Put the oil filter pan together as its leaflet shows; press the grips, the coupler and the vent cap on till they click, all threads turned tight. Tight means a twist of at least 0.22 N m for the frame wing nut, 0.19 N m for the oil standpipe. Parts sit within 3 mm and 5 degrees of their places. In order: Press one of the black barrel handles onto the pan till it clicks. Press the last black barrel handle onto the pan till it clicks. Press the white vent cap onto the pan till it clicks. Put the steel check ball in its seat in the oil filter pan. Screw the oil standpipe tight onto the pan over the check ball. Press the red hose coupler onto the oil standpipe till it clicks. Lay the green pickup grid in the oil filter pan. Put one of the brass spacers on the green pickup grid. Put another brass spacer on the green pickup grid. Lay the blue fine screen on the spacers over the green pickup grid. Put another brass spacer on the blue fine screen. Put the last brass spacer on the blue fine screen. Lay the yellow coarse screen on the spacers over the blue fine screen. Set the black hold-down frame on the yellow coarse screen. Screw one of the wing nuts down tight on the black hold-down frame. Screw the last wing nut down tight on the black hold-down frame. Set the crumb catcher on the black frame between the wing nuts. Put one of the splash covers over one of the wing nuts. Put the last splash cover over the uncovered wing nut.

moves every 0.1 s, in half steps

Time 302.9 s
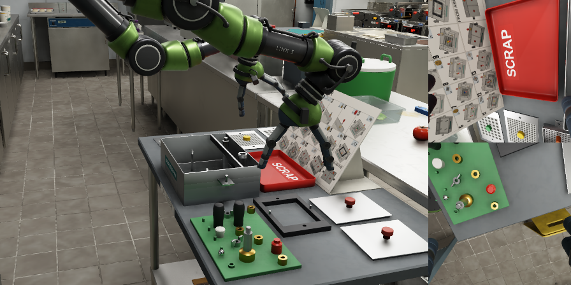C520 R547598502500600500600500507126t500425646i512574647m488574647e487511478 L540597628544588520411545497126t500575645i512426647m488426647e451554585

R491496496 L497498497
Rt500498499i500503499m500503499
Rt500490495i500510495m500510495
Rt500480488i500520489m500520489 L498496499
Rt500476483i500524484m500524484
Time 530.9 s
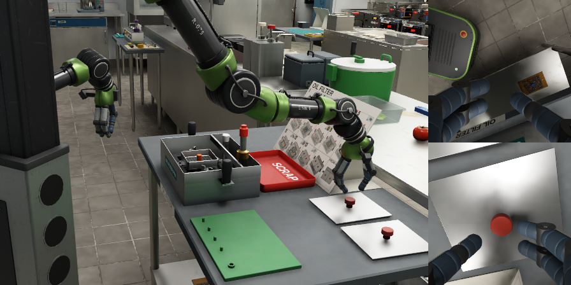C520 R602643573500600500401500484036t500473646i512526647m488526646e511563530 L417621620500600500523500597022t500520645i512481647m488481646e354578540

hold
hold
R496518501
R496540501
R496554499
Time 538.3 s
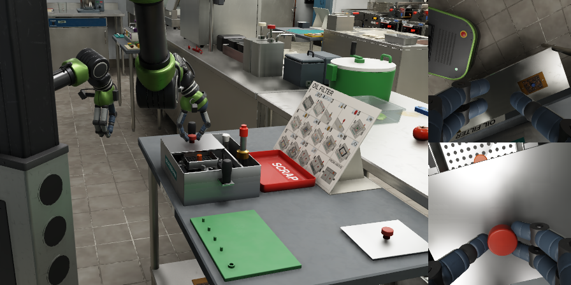C520 R484629636498600498401497484021t500482645i512521647m488519646e466569548 L417621620500600500523500597022t500520645i512481647m488481646e354578540

Rt500513495i500487496m500489496
Rt500504499i500496499m500497499
Rt500499500i500501500m500501500
Rt500498500i500502500m500502500
Rt500497500i500503500m500503500
R501496498t500495500i500504500m500504500
R503474495t500493500i500505500m500506500
R510448491t500495500i500502499m500504500
R530428473500502500500
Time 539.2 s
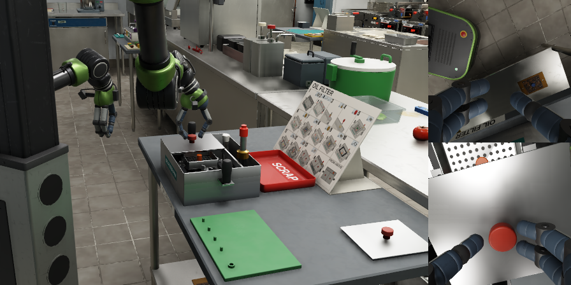C520 R485626636497600498401497484035t500474645i512526647m488525646e466569547 L417621620500600500523500597022t500520645i512481647m488481646e354578540

R554420453500504500500
R583418429500506500500
R603420411500506500500
R615422402499506498500
R618428399499506498500
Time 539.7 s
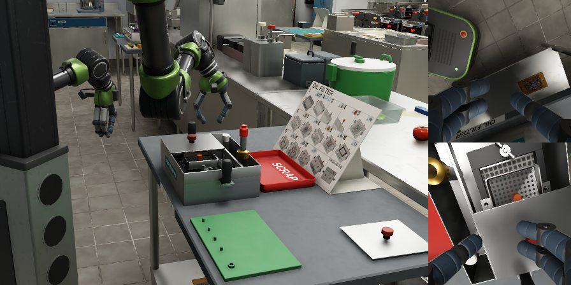C520 R499610624497600499401497487035t500473645i512526646m488526646e471573537 L417621620500600500523500597022t500520645i512481647m488481646e354578540

R624446395499508498500
R627470392499508498500
R630494389499508498500
R630510389499508498500
R628530390499508498500
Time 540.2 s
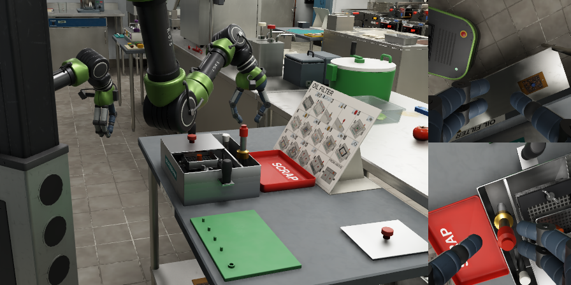C520 R530602599498600499400498493035t500473645i512526646m488526646e476576526 L417621620500600500523500597022t500520645i512481647m488481646e354578540

R625546393499506498500
R622558396499506498500
R622562396499508498500
R622562396499508496500
R622562396501508496500
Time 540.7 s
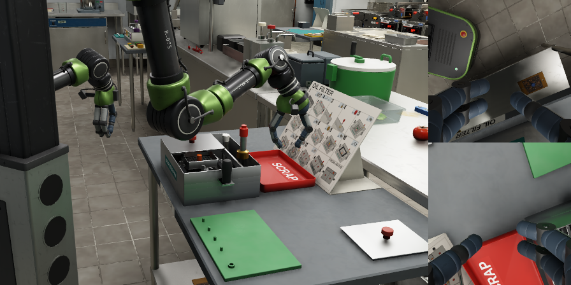C520 R557614576497600499400497499035t500473645i512526646m488526646e480577519 L417621620500600500523500597022t500520645i512481647m488481646e354578540

R622562398501506496500
R622562398501506498500
R622562396499508498500
R622562396499508498500
R622562396499508496500
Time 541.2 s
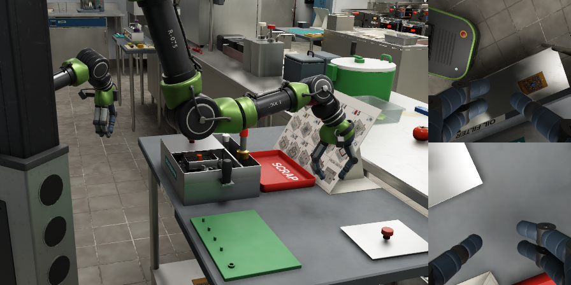C520 R584628554498600500400498504035t500473645i512526646m488526646e490575517 L417621620500600500523500597022t500520645i512481647m488481646e354578540

R622560398501506496500
R619560401501506496500
R612556405501506498500
R591544422499506498500
R568530443
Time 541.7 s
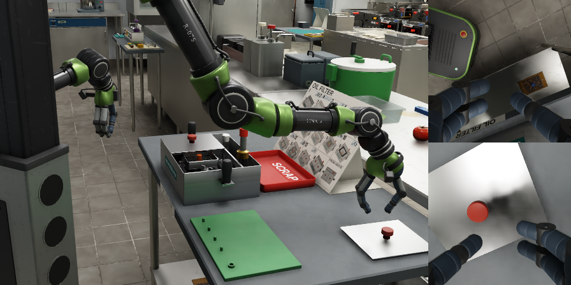C520 R610641533498600500400498509035t500473645i512526646m488526646e510567515 L417621620500600500523500597022t500520645i512481647m488481646e354578540

R538516470499502496500
hold
hold
hold
R498498499
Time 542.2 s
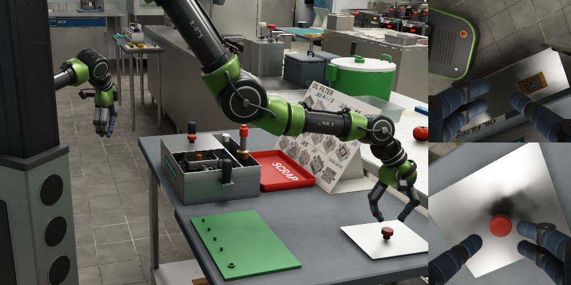C520 R615643529500600500400500510035t500473645i512526646m488526646e515565515 L417621620500600500523500597022t500520645i512481647m488481646e354578540

R498502499
R500518500
R499538502502502499500
R499552502
R499554502t500504500i500497500m500496500
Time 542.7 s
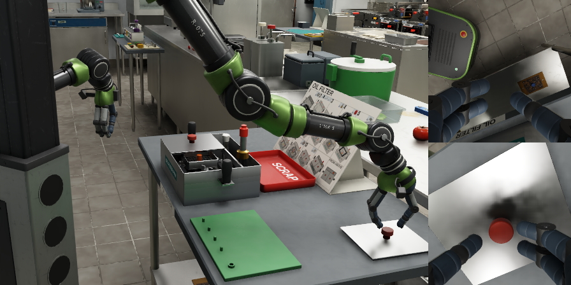C520 R615649530500600500401500511035t500473645i512526646m488526646e518563515 L417621620500600500523500597022t500520645i512481647m488481646e354578540

R498536501i500496500
R496518501t500504500m500496500
Rt500504500i500496500m500496500
Rt500504500i500496500m500496500
R498498499t500504500i500499500m500496500
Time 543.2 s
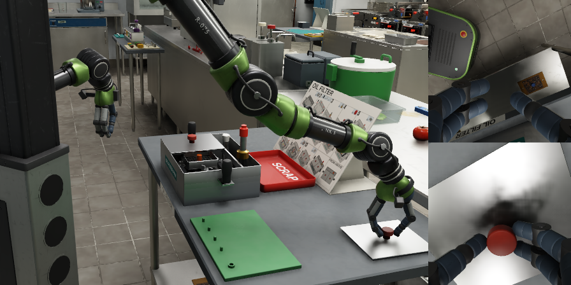C520 R615654530500600501401500511025t500478645i512522646m488521646e521561516 L417621620500600500523500597022t500520645i512481647m488481646e354578540

Rt500499500i500502500m500496500
Rt500503499i500498500m500498500
Rt500511496i500491497m500493497
Rt500512496i500490498m500492497
R498494499t500513495i500490497m500490496
R492474502t500513495i500489497m500489497
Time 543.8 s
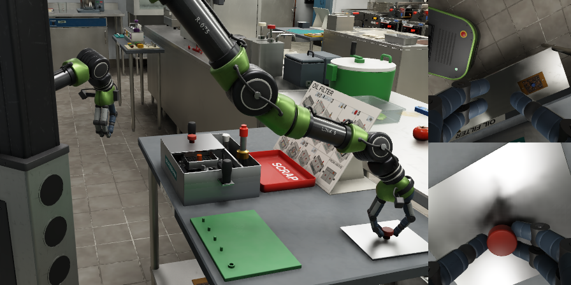C520 R615654530500600501401500511021t500481645i512521646m488518646e521561516 L417621620500600500523500597022t500520645i512481647m488481646e354578540

R481452507
R457434524t500515494i500487496m500488496
R428428540500498500500
R405428554t500516493i500486495m500487495
R395430558t500518492i500484494m500485494
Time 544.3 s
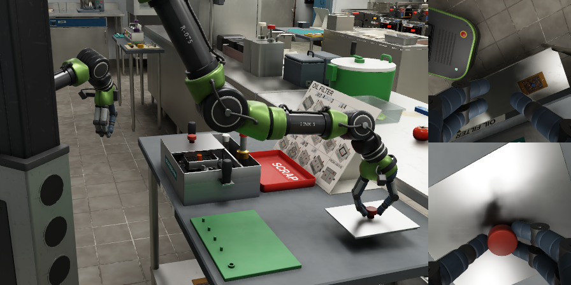C520 R602641537500600501400500510020t500482644i512520646m488518646e505570515 L417621620500600500523500597022t500520645i512481647m488481646e354578540

R392432561t500519492
R392434561501500504500
R392436561i500483494
R392436561499498504500
R391438564
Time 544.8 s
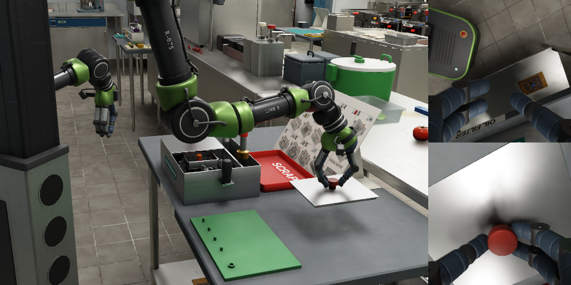C520 R579627550499600500400499509019t500482644i512520646m488518646e486577514 L417621620500600500523500597022t500520645i512481647m488481646e354578540

R391436564
R391436564
R390436562501498502500
R390438562
R392438563
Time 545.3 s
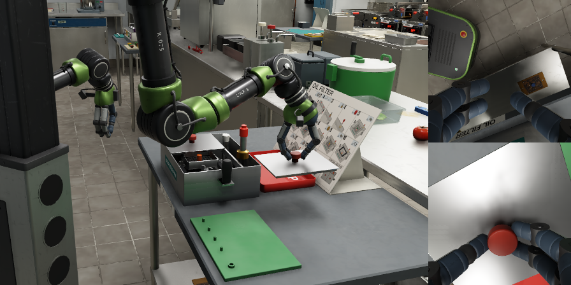C520 R558615562499600500400499508019t500482644i512520646m488518646e474579512 L417621620500600500523500597022t500520645i512481647m488481646e354578540

R391436564501500504500
R392436563
R391436564
R391438564501498502500t500518493m500484494
R389444564
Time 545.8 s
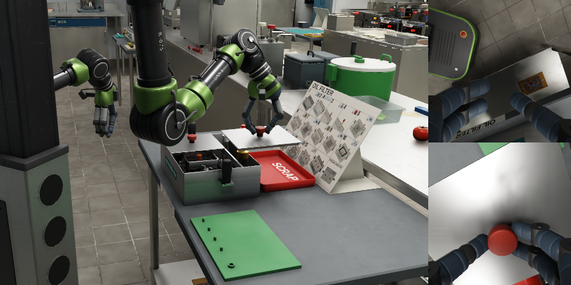C520 R532601577498600501400498508019t500482644i512520646m488518646e471579512 L417621620500600500523500597022t500520645i512481647m488481646e354578540

R387454567501498504500
R383472568
R382486570
R383500568499498502500
R392514563
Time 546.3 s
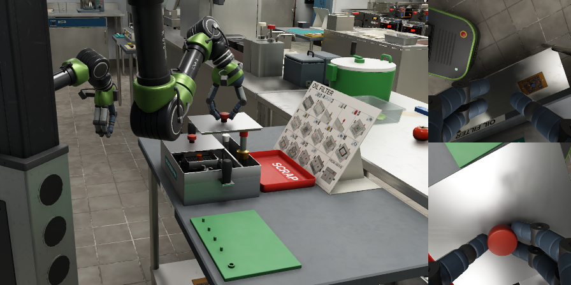C520 R507597592497600500400497507019t500482644i512520646m488518646e470578517 L417621620500600500523500597022t500520645i512481647m488481646e354578540

R414542551
R439572537
R466602519
R486618508
R496608501502500501500
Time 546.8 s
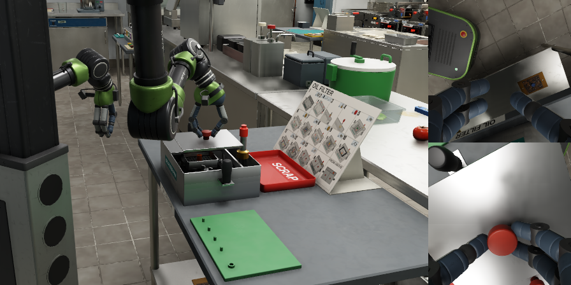C520 R497616598496600500400496507019t500482644i512520646m488517646e467579517 L417621620500600500523500597022t500520645i512481647m488481646e354578540

R499584498
R499548498
hold
hold
hold
hold
